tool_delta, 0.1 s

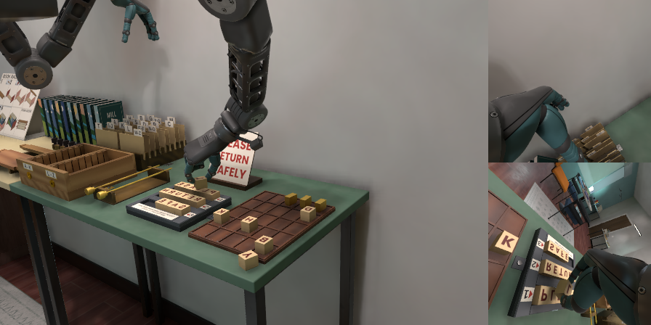R -131 361 1010, -18 86 47, -93 0 -36, 14, tips 14 27 124, 15 66 125, 7 45 62, -10 43 56. L -320 24 1380, 0 100 0, -63 0 -78, 96, tips 15 12 123, 21 -106 124, 4 -106 125, -13 -107 122. Camera 1235, -2 31 95, 100 6 0

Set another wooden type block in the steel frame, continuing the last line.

R497553503485500475486t501511498i502490498m500499501r500499501 L500500500
